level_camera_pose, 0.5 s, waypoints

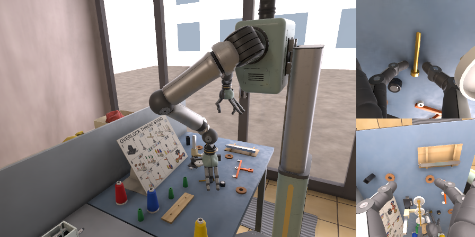R 283 454 1401, 0 100 0, 85 0 -52, 69, tips 0 -44 145, 23 103 129, 0 43 147, -23 100 132. L 129 684 1015, 0 100 0, -2 0 100, 24, tips 0 21 144, 23 -102 130, 0 -20 146, -23 -98 134. Base. Camera 701, -2 33 94, 100 5 0
R571614600500600500585500448069t500500500i500500500m500500500r500500500 L532671504500600500498500600024t500500500i500500500m500500500r500500500 B500500500

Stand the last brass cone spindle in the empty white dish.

Ri500499500r500503497 L533671503500600499498501600010t500493500i500499499m500508500r500495496
